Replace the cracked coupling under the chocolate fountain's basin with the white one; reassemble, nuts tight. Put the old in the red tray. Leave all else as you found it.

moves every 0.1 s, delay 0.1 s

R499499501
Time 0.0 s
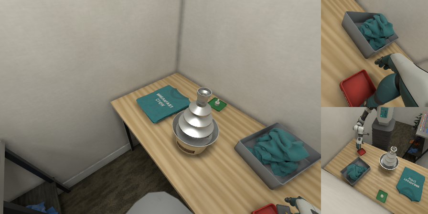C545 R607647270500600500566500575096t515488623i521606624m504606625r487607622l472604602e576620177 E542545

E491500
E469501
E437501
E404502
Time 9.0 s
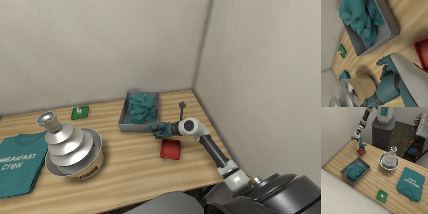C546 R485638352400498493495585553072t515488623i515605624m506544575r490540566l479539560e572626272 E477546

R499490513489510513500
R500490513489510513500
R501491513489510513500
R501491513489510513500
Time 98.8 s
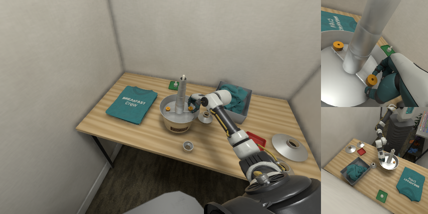C546 R547650396479597507470486594019t518523624i515570625m506543567r490540560l478540554e580613293 E477546

R498500498500546506500t498499500m500500505r500500502l501499503
R499500497501548506500r500500502l500500502
R499500497501549505500t499504500i500496500m500500503r500500504l500501503
R498500497502553505500
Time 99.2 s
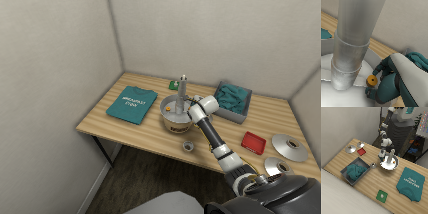C546 R547650396481595524541486590019t515523624i515570625m506543573r491540564l479539558e564625285 E477546

R497500498504553505500i500496500
R497499498503537503500t500499500i500496500
R498499499501514500500t501503500
R501500500498485498500t501511498i501490498m500500498r500501498l500500498
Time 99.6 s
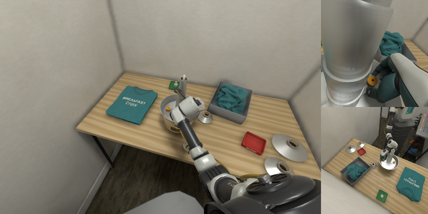C546 R548650396491593535580486558015t515525624i515567625m506543574r491540566l479539559e549627287 E477546

R502500501496461496500t501518496i502484495m500500497r500500497
R502498501496450495500t501519495i503482494m500500497l501500497
R501498501497448494500t501521494i503482494m500500497r500500497
R500498501498450494500t500521494m500500497r500500497l501501498
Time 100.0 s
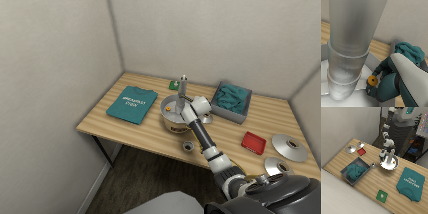C546 R547650396481595523541486590012t516527624i516564625m506543571r491540563l479539557e561626286 E477546

R500498501499453494500m500500497l500500498
R500498501500455495500m500500497r499500497l500500498
R499498500501456495500
R500498500502457495500m500500497r500500497l500501498
